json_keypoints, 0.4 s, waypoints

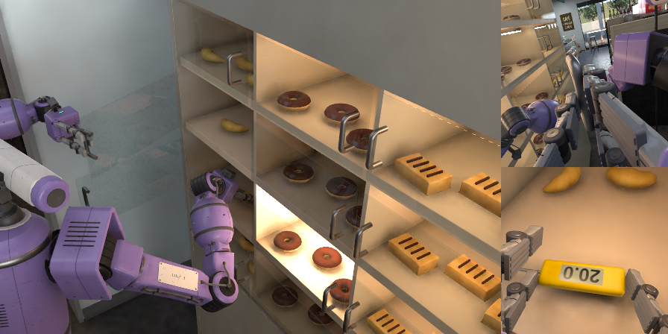R 617 -437 45, 77 -30 -56, -48 -85 -21, 100. L 369 -25 339, -60 -80 -8, -80 60 0, 11. Camera -841 -734 1102, 83 15 -54, 17 -99 -1
{"right": {"points": [524.3, -401.1, 112.3, 646.1, -386.3, 58.2, 588.2, -487.9, 32.5]}, "left": {"points": [440.6, 71.1, 348.5, 356.2, -15.1, 339.5, 381.2, -33.9, 339.4]}}

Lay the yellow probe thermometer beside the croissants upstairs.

{"right": {"points": [419.6, -328.1, 142.1, 537.3, -320.1, 85.8, 487.0, -408.3, 63.9]}, "left": {"points": [439.8, 71.7, 347.8, 359.9, -18.0, 339.4, 375.9, -30.0, 339.5]}}
